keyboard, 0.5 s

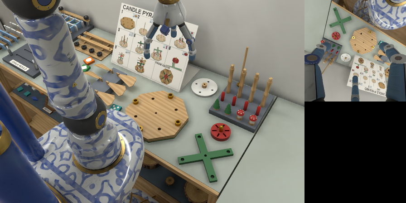R 18 476 668, 0 100 1, -77 0 64, 130, tips 0 -73 147, 63 36 147, -63 36 147. Base. Camera 879, -6 72 69, 100 8 0

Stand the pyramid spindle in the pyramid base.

> d64 f30 w45 i2 e18 l1 x35 thumb 0 10 0 index -15 -9 0 middle 15 -9 0
